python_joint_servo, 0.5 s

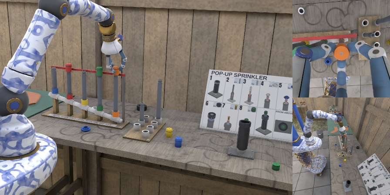R joints 27 23 32 84 -13 55 121, 623 -31 278, 35 3 -94, -40 -90 -18, 24, tips 0 -20 146, 18 11 146, -16 10 146. Torso joints 499. Base. Camera -616 -843 581, 85 44 -28, 47 -88 3
arm.servo_j([0.480, 0.408, 0.551, 1.465, -0.221, 0.968, 2.103])
arm.gripper.move(0.024)
arm.move_thumb(0.000, -0.020, 0.146)
arm.move_index(0.018, 0.011, 0.146)
arm.move_middle(-0.016, 0.010, 0.146)
torso.move(0.499)
base.move(0.000, 0.000, 0.000)

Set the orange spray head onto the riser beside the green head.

arm.servo_j([0.479, 0.410, 0.546, 1.487, -0.222, 0.943, 2.104])
arm.gripper.move(0.009)
arm.move_thumb(0.000, 0.008, 0.130)
arm.move_index(-0.016, -0.012, 0.119)
arm.move_middle(0.016, -0.008, 0.121)
